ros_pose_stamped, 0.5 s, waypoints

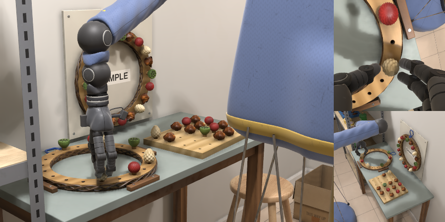R 545 213 64, -5 2 -100, -91 40 5, 34, tips 0 -29 177, 15 28 178, -15 28 178. Base. Camera -429 1027 546, 65 -72 -25, -74 -67 0
pose: {position: {x: 0.5449, y: 0.2128, z: 0.0637}, orientation: {x: 0.546, y: -0.837, z: -0.021, w: 0.014}}
gripper: {position: 0.0340}
thumb: {thumb_x: 0.0000, thumb_y: -0.0287, thumb_z: 0.1768}
index: {index_x: 0.0152, index_y: 0.0278, index_z: 0.1780}
middle: {middle_x: -0.0152, middle_y: 0.0276, middle_z: 0.1781}
base: {forward: 0.0000, left: 0.0000, turn_left: 0.000}

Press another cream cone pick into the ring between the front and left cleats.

pose: {position: {x: 0.5666, y: 0.2028, z: 0.0877}, orientation: {x: 0.546, y: -0.837, z: -0.021, w: 0.014}}
gripper: {position: 0.0346}
thumb: {thumb_x: 0.0000, thumb_y: -0.0286, thumb_z: 0.1767}
index: {index_x: 0.0152, index_y: 0.0270, index_z: 0.1780}
middle: {middle_x: -0.0152, middle_y: 0.0274, middle_z: 0.1780}
